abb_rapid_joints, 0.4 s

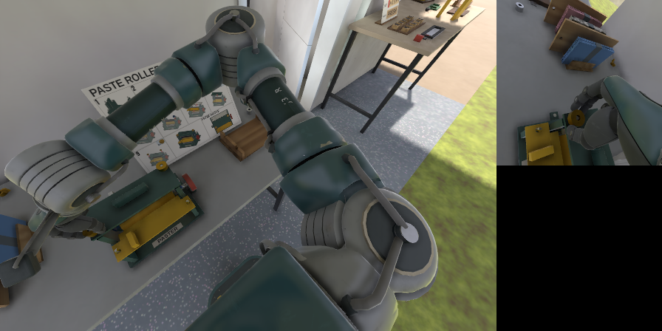R joints 101 17 -98 120 -115 58 -120, 392 160 156, 0 0 -100, 59 80 0, 24, tips 15 27 124, 24 64 126, 6 67 126, -10 41 66, -21 39 60. Torso joints 637. Base. Head -39 57. Camera 106 -45 547, 42 -35 -84, -63 -77 0
MoveAbsJ [100.8,17.4,-97.7,120.2,-114.9,58.3,-120.4], vmax, fine, tool0;
g_MoveTo 23.5;
Set_thumb [15.4,26.7,124.4];
Set_index [24.1,63.9,126.1];
Set_middle [6.1,66.7,125.5];
Set_ring [-9.9,40.5,66.1];
Set_little [-21.0,39.3,59.7];
Set_torso [637.2];
Set_base [0.0,0.0,0.0];
Set_head [-39.3,56.6];

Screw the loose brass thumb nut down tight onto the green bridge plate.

MoveAbsJ [101.3,13.4,-97.5,121.3,-119.9,69.1,-101.4], vmax, fine, tool0;
g_MoveTo 5.8;
Set_thumb [15.4,34.6,122.4];
Set_index [22.9,60.0,124.2];
Set_middle [6.1,61.5,123.7];
Set_ring [-9.9,40.5,63.1];
Set_little [-21.0,39.3,57.6];
Set_base [-0.1,0.0,0.0];
